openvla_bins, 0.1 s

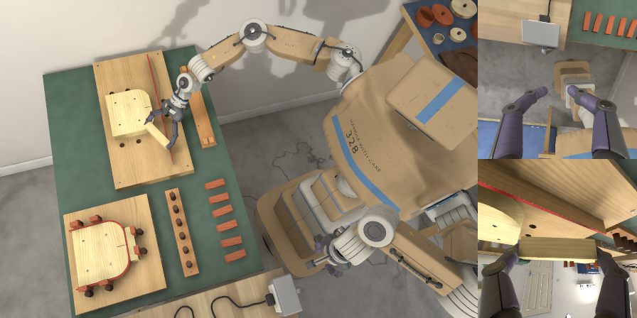R -297 -91 1338, -55 72 43, 70 68 -24, 109, tips 0 -63 146, 0 63 147. L 229 268 982, -6 38 92, -45 -83 32, 32, tips 0 24 146, 0 -24 147. Base. Camera 1327, 6 -38 -92

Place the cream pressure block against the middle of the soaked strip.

130 115 128 128 132 136 191 128 128 128 128 128 128 128 128 128 128 128 128 65 128 128 128 128 128 128 128 128 128
